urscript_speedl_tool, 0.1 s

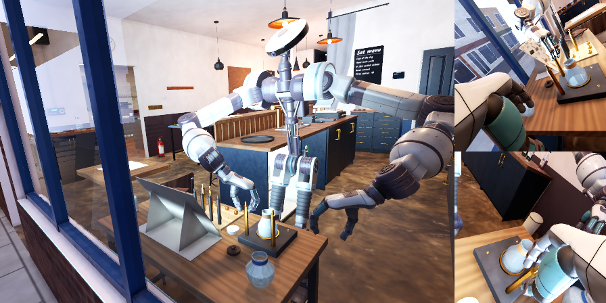R 49 458 937, 4 100 -2, 98 -5 -17, 21, tips 21 37 153, 34 79 154, 9 78 154. L 312 446 710, -26 96 5, 95 26 -19, 68, tips 21 -14 153, 34 -102 155, 9 -102 154. Base. Camera 1338, -1 22 98, 100 6 0

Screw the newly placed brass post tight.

speedl(in_tool([0.005, 0.002, -0.007, -0.06, 0.10, -2.10]), a=5) # right
rq_move(211) # right
set_thumb([0.000, 0.000, 0.000]) # right
set_index([0.000, 0.000, 0.000]) # right
set_middle([0.000, 0.000, 0.000]) # right
speedl(in_tool([0.000, 0.000, 0.000, 0.00, 0.00, 0.00]), a=5) # left
rq_move(109) # left
set_thumb([0.000, 0.000, 0.000]) # left
set_index([0.000, 0.000, 0.000]) # left
set_middle([0.000, 0.000, 0.000]) # left
set_base([0.000, 0.000, 0.00])
